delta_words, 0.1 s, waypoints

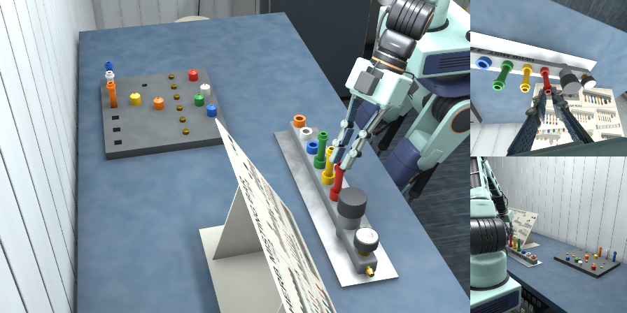R 204 691 866, -38 86 -34, 66 0 -75, 15. Base. Camera 834, 0 62 78, 100 1 0

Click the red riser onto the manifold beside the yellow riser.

R up 1 tipaway 0 open 12 B500500500
